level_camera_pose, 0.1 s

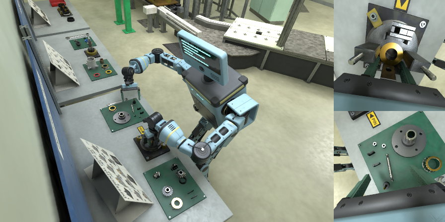R -215 1062 1223, 12 88 -46, -96 -1 -27, 110. L -31 1073 837, -2 100 3, 86 1 51, 52. Base. Camera 1134, 3 69 72, 100 -5 0
R446766556512588454404499473110 L492768459498600503586501551052 B500500500

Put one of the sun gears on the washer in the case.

L492768460
